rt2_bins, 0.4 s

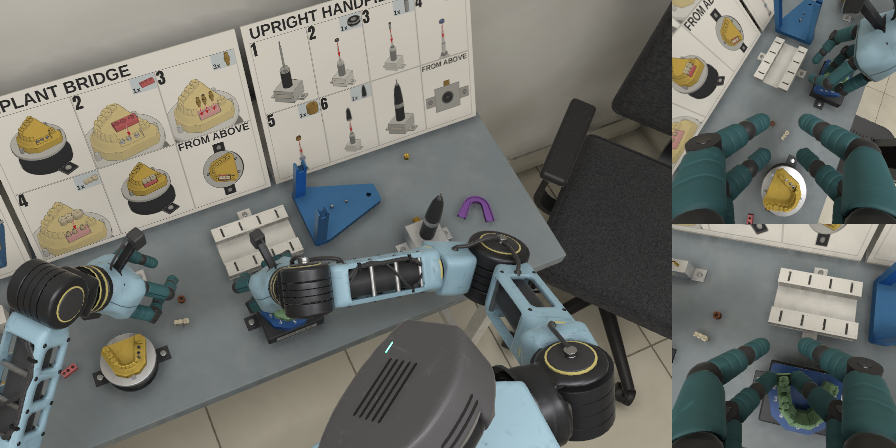R 447 24 889, 51 12 -85, 22 -98 0, 24, tips 19 -20 131, 19 20 131, -19 13 133, -19 -14 133. L 457 183 1000, 25 -52 -82, -90 -43 0, 24, tips 19 20 131, 19 -20 131, -19 -20 131, -19 20 131. Base. Camera -30 177 2032, 41 -23 -88, -40 -92 6

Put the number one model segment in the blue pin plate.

0 128 128 121 128 128 128 200 128 128 128 128 128 128 128 128 128 128 128 128 128 128 128 128 128 128 200 128 128 128 128 128 128 128 128 128 128 128 128 128 128 128
